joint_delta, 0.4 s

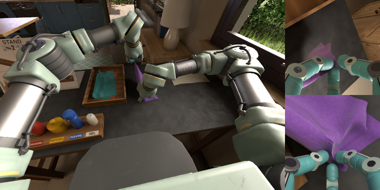R joints 94 32 -97 126 -147 98 48, 483 -86 43, 44 9 -89, -84 -33 -44, 11, tips 0 -15 147, 11 6 146, -11 6 146. L joints 99 1 -86 69 -140 97 40, 660 -66 161, 52 -7 -85, 86 4 52, 7, tips 0 17 147, 8 -3 146, -8 -3 146. Torso joints 244. Base. Head -10 48. Camera 104 -15 477, 65 -12 -75, -17 -98 0

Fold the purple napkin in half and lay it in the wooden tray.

R501496494513469512526545t500479500i520512500m480512500 L500500500500500500500493t500500499i497501499m504501498 B500500500 E500500
